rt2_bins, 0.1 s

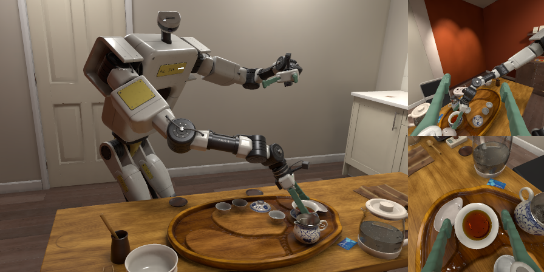R 818 -76 78, 57 17 -80, 29 -96 0, 124. L 603 158 516, 4 -100 -7, -97 -2 -25, 124. Camera 1026 -1272 711, -46 84 -30, 87 49 2

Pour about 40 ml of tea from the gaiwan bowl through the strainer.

0 128 128 128 128 128 128 82 128 128 128 128 128 128 0
